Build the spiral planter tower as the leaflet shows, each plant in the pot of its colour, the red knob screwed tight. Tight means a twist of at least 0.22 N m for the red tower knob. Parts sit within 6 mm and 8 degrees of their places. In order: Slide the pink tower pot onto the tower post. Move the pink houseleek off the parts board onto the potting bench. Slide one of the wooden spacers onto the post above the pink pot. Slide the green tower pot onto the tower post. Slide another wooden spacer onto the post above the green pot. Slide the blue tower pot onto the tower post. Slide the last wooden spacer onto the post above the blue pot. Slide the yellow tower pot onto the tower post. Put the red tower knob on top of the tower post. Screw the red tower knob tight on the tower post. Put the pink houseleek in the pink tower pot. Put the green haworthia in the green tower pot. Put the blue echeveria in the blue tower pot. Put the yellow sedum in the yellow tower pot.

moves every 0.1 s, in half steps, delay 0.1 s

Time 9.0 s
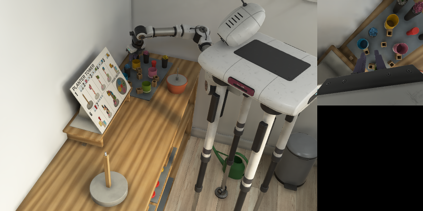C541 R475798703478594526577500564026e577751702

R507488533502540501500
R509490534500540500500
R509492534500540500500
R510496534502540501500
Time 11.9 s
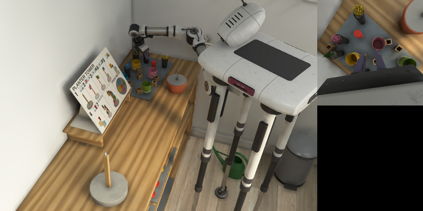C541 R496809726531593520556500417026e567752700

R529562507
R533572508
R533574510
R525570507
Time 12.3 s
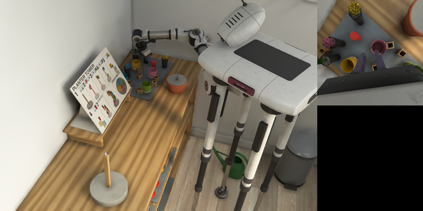C541 R501821728531593521556500417026e572756703

R516566503
R506562500
R500554500
R500542500
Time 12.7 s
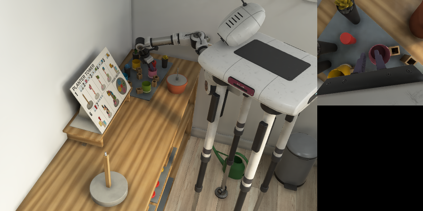C541 R505835729531593521556500417026e575762705

R500524500
hold
hold
hold
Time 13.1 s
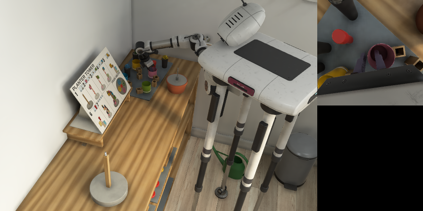C541 R505841729531593521556500417026e574765705

hold
R500500500500500500474
hold
hold
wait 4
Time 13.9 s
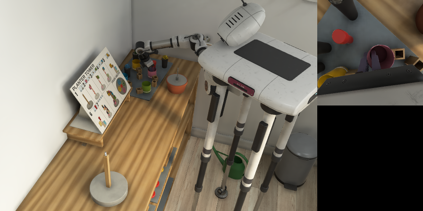C541 R504840729531593520556500417010e574765705

hold
R500488500
R500464500
R498440493500494500500
R493426481500484500500
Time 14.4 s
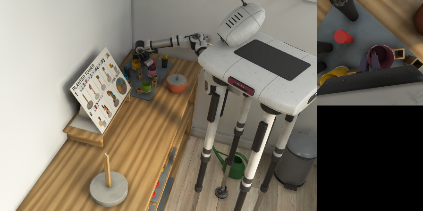C541 R504837729531593521556500417009e575764705

R486428464500474500500
R480440448500466500500
R475454436501462498500
R473462429500460500500
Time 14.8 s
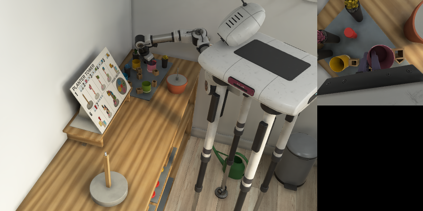C541 R502823722527593526569500428009e576755703

R472468425498460499500
R473472423498462499500
R471474422500462500500
R473474423500460500500
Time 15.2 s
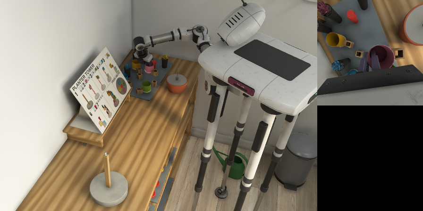C541 R497816706519593532587500450009e575749701

R474476421498460499500
R474478421498462499500e481492492
R474478421500462500500e478494491
R474480421500460500500
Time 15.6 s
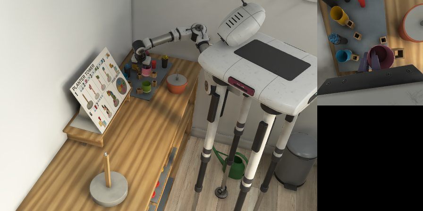C541 R492811690509593536597500477009e572746699

R474480419500460500500e473504494
R475480417498462499500e468522501
R477482418498462499500e466518496
R477482418500460500500e466504490
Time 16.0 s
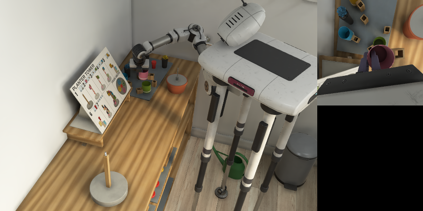C541 R487807673498593537600500505009e566747697

R477480418500460500500
R477480418500462500500
R477482416500462500500
R479484416500460500500
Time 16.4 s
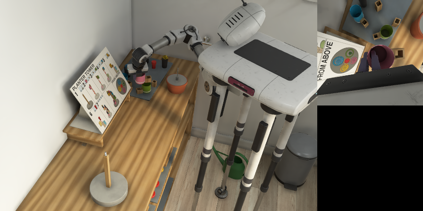C541 R483803655488593535594500533009e559746694

R480484415498460499500
R480482415498462501500
R480482415500462500500
R482482415500460500500
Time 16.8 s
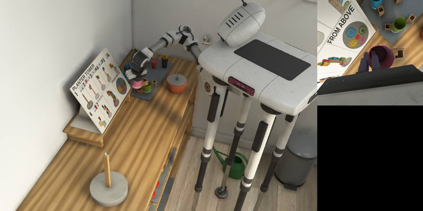C541 R479799637478593530581500558009e550745689

R482484413500460500500
R484484414500460500500
R484484414500462500500
R484482414498462501500
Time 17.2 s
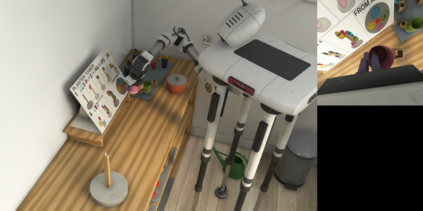C541 R476796619471593523561499579009e542744682

R487482412498460501500e453522469
R487484412500460500500e443540466
R487486412500460500500e447530461
R489484413500462500500e457510456
